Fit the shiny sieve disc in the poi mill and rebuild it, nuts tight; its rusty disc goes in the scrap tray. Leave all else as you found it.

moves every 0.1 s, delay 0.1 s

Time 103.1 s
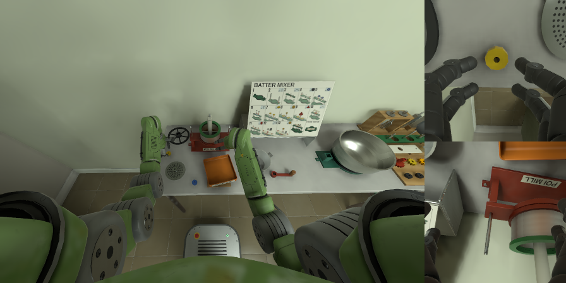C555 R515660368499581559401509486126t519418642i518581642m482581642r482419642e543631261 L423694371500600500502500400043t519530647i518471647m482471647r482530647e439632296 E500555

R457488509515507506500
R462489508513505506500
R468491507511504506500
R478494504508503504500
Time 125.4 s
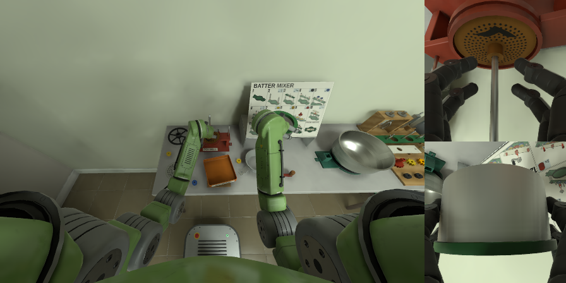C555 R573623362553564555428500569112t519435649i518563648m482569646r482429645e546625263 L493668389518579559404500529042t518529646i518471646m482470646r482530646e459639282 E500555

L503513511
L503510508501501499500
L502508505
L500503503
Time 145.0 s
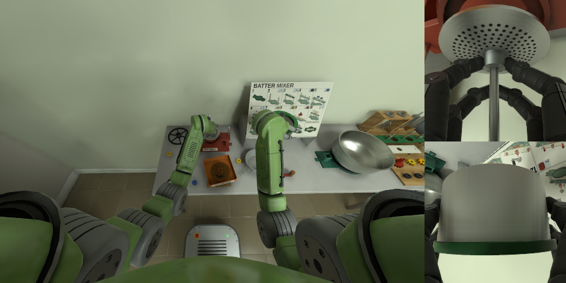C555 R573623362553564555428500569112t519435649i518562648m482568646r482429645e546625263 L494668395516578560404498529018t519515647i518482647m482494643r482505643e460637286 E500555

L499516499t500483493i501525490m500510495r500490495
L499510499t500484493i501524490
L499507499i501524490r500491495
L499504499i501524490m500509495
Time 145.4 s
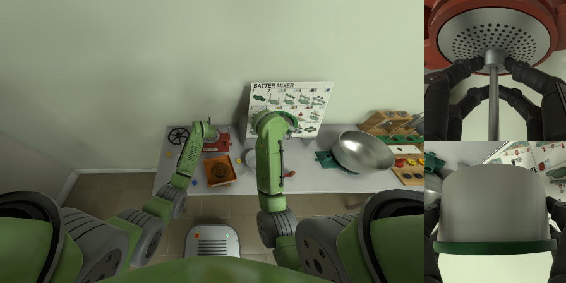C555 R573623362553564555428500569112t519435649i518562648m482568646r482429645e546625263 L494674395516578560404498529018t519515647i518482647m482494643r482505643e460638284 E500555

Lt499484493i502524490
Li502524490
Li502525489m500510495r500490495
Lt500487495i501520492m500508496r500492496
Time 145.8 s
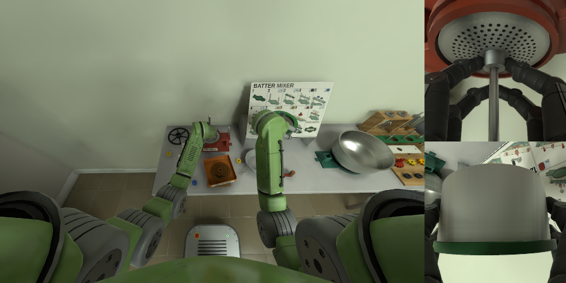C555 R573623362553564555428500569112t519435649i518562648m482568646r482429645e546625263 L494674394517578560404498529018t518515647i518482647m482494643r482505642e460638284 E500555

Lt500496499i501507498m500503499r500497499
Lt500501500i500499500m500499500r500501500
Lt500501500i500499500m500499500r500501500
Lt500502500i500499500m500498500r500502500
L500500499t500502500i500498500m500498500r500502500
Lt500506500i500495500m500493501r500508501
Lt500510499i500490499m500485502r500516502
Lt500510499i500487499m500483503r500518503
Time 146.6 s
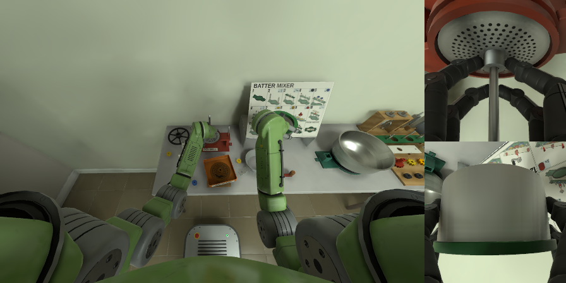C555 R573623362553564555428500569112t519435649i518562648m482568646r482429645e546625263 L494674395516578560404498529031t518523647i518476647m482486644r482514644e460638284 E500555

Li500488499m500486502r500515502
Li500495500m500491502r500509502
Li500501500m500495501
L499498498i500504501
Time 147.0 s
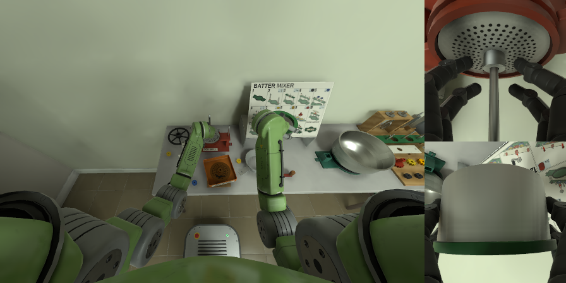C555 R573623362553564555428500569112t519435649i518562648m482568646r482429645e546625263 L494674394516578560404498529048t518529647i518466646m482473646r482528646e460638284 E500555

L498495495i500504500r500501500
L497491491i500503500
L496486485500499500500i500502500
Rt498537502i501442494m501475505r501527506 L495483479500498500500
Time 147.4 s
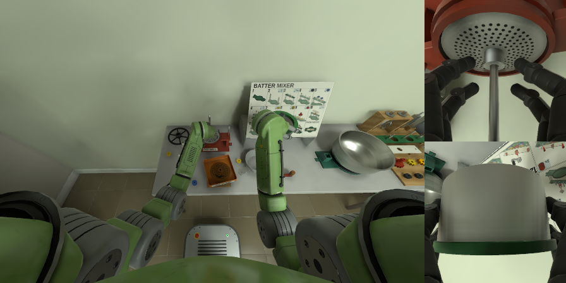C555 R573623362553564555428500569112t519435649i518562648m482568646r482429645e546625263 L494671392516578560404498529044t518529647i518470647m482471647r482529647e459639281 E500555

Ri501442494m501475505r501527506 L494490469500494501500
Ri501442494m501475505r501527506 L492498460501491501500
Ri501442494m501475505r501527506 L488505454501489501500
Rm501475505r501527506 L483509452501487501500
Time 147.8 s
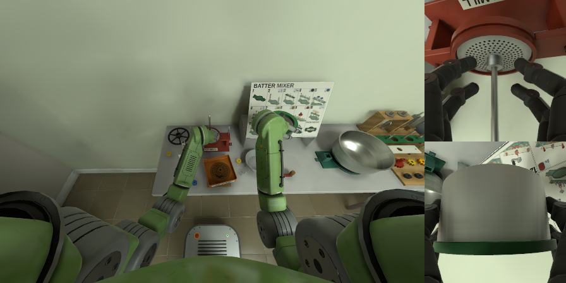C555 R573623362553564555428500569112t519434649i518562648m482568646r482429645e546625263 L489669375508578563401497517043t518529647i518470647m482471647r482529646e456643268 E500555

Rm501475505r501527506 L475513455502487500500
Rm501475505r501527506 L468516461502487499500
L461519469501487499500
L458520477501488499500
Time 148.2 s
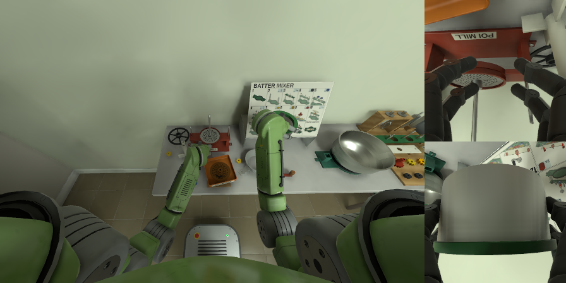C555 R573623363553564555428500569112t519434649i518562648m482568646r482429645e546625264 L476675359496576565400497497043t518529647i518470647m482471647r482529646e449646249 E500555

L460519484502489499500
L466517488502491499500
L477512491502493499500
L486508493
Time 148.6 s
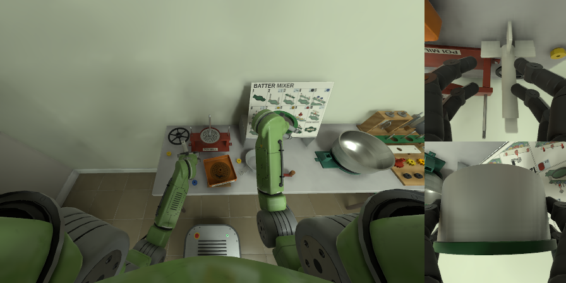C555 R573623363553564555428500569112t519434649i518562648m482568646r482429645e546625264 L461683353489574566401500483043t518529647i518470647m482471647r482529646e446647239 E500555

L494504496501498500500
hold
L500499499
hold
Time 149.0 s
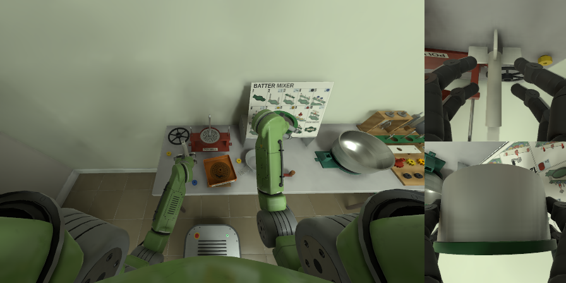C555 R573623363553564555428500569112t519434649i518562648m482568646r482429645e546625264 L460684352488574566402500482043t518529647i518470647m482471647r482529646e445646238 E500555

L500500500
L499503503
L498507507
L497513513499501500500
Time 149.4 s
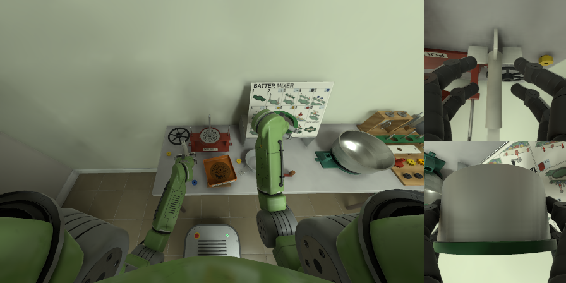C555 R573623363553564555428500569112t519434649i518562648m482568646r482429645e546625264 L459686355488574566402500482043t518529647i518470647m482471647r482529646e446647239 E500555

L496517518
L497516518500501500500
L497513514
L498510510
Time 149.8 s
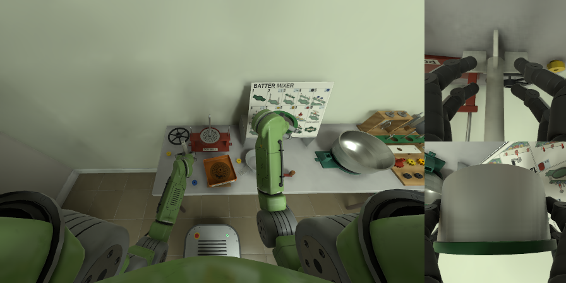C555 R573624362553564555428500569112t519434649i518562648m482568646r482429645e546625263 L458693362489575566401500483043t518529647i518470647m482471647r482529646e448648245 E500555

L498507508
hold
L499500500
L500500499
